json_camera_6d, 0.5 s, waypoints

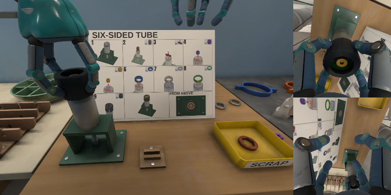R 111 -174 269, 0 85 53, -54 44 -71, 63, tips 0 -38 123, 38 0 123, 0 38 123, -38 0 123. L -134 -28 229, -1 85 53, -92 -22 33, 51, tips 0 32 123, 32 0 122, 0 -33 122, -32 0 122. Base. Head -16 32. Camera 290, 0 -85 -53
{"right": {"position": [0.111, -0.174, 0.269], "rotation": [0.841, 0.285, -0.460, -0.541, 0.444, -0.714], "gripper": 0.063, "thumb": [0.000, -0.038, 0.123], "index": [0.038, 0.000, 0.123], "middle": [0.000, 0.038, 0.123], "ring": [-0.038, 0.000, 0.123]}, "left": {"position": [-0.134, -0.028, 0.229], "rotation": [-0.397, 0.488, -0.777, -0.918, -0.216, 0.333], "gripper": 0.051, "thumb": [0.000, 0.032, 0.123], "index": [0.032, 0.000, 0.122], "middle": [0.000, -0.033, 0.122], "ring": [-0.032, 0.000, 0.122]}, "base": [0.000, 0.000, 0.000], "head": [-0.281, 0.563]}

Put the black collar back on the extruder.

{"right": {"position": [0.110, -0.174, 0.269], "rotation": [0.839, 0.283, -0.464, -0.544, 0.442, -0.714], "gripper": 0.062, "thumb": [0.000, -0.038, 0.123], "index": [0.038, 0.000, 0.123], "middle": [0.000, 0.038, 0.124], "ring": [-0.038, 0.000, 0.123]}, "left": {"position": [-0.134, -0.027, 0.229], "rotation": [-1.000, -0.011, 0.011, 0.015, -0.535, 0.845], "gripper": 0.036, "thumb": [0.000, -0.001, 0.105], "index": [-0.015, 0.001, 0.087], "middle": [0.004, 0.014, 0.089], "ring": [0.012, 0.001, 0.091]}, "base": [0.000, 0.000, -0.001], "head": [-0.293, 0.560]}
